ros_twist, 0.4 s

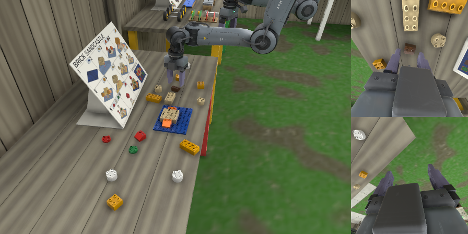R 390 37 169, 0 0 -100, 0 -100 0, 94. L 399 418 45, 0 0 -100, 96 27 0, 48. Base. Camera -294 1199 660, 52 -59 -62, -75 -67 0

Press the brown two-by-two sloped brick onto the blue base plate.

right_twist: {linear: {x: 0.000, y: 0.000, z: 0.000}, angular: {x: 0.00, y: 0.00, z: 0.00}}
right_gripper: {position: 0.094}
left_twist: {linear: {x: 0.001, y: -0.001, z: -0.005}, angular: {x: 0.00, y: 0.00, z: -0.02}}
left_gripper: {position: 0.048}
cmd_vel: {linear: {x: 0.000, y: 0.000}, angular: {z: 0.000}}
